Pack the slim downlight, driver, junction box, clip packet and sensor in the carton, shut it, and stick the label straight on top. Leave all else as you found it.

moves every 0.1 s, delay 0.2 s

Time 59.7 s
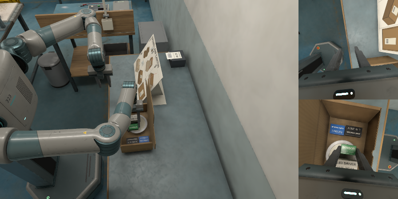C552 R477750394504595469401500487055e459665333 L432721449498599514599500512048e406652520

hold
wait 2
L500499498
hold
L500499498
hold
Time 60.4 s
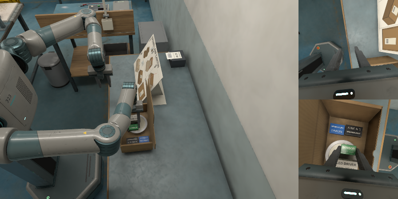C552 R477750394504595469401500487055e459666333 L433721449498599514599500512048e406652520

hold
R499500499500500500510
R499500499500500500509
hold
hold
R499493499
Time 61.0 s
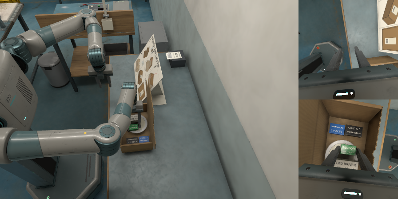C552 R477751393504595469401500487064e459666333 L433721449498599514599500512048e407652519

R499483499
R500468499
R500455499
R498446495500500501497
R495442487501500501500
R493443477502500501495e505463470
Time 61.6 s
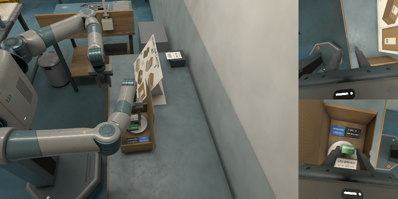C552 R478742393504595469401500487064e460661332 L433721449498599514599500512048e407652519

R493444469503500500500e504453462 Le500500501
R495446464504501501494e501449458 L507494497500500500497
R499448461504501501500e498456455 L520485495
R505450459504501502495e495464452 L535474493
R512454457504500501500 L546468491
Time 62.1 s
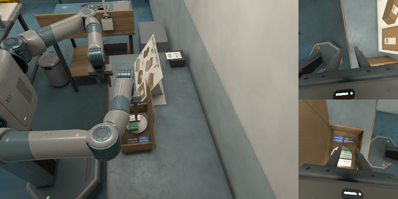C552 R476718384504596473401501487050e462643319 L433721449498599514599500512045e407652519

R519457456504500501495 L553465490500500500495
R524460455504500501500 L557465490
R530466456504500501495 L559466491501500499497
R537472458504500501500 L560468490e526478470
R544483463504500501495 L561470490500500499497e526475467
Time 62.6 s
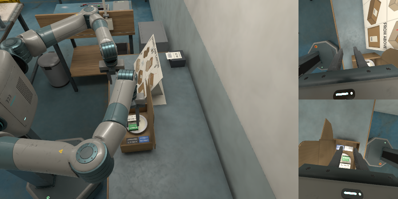C552 R482699367503598479401500487040e460630298 L453708446497599513599501512040e415645512

R549494470504500501500 L561472491
R547506478 L562474492500500499497
R539515485 L562477493
R526516490 L554488495
R513511495500500499500 L540505498501500498500
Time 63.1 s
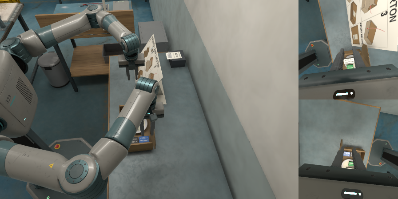C552 R501692352500599485401499487030e457629289 L479695442497599513599502512031e426635498

L523514501
L510512502
hold
R498499500500500499500 L500501501
hold
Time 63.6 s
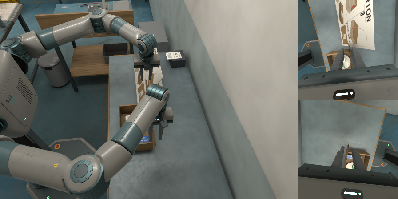C552 R508697349501599486401499487030e458632289 L496696442497599514599501513031e433635488

hold
R499499500
hold
hold
L498499501
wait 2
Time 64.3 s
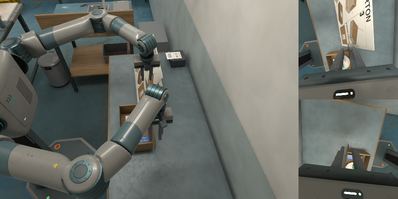C552 R508697349501599486401500487030e458632289 L496696442498599514599500512031e433636488

hold
R499514501 L499514499
R498527501 L499528499
R498533501 L499535500
R499528500 L500529500
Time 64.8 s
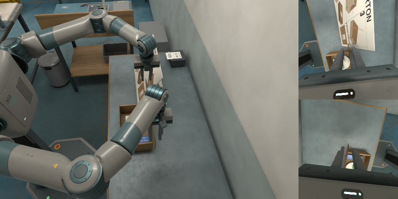C552 R508699350502599486401500487030e458632289 L496699442498599514599500513031e433636488

R499516500501500499500 L499517500
hold
hold
R498499500500500500497 L498499500499500500497
hold
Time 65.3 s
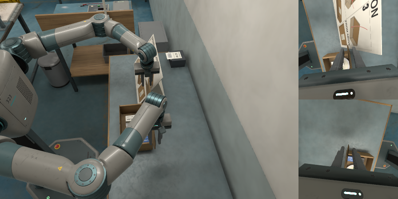C552 R508708350502599486401500487030e458638289 L496708442498599514599500513031e433642489

R499500500500500500497
R499499500 L499499500500500500497
R499499500500500500497
L498499499500500500497
R499499500500500500497
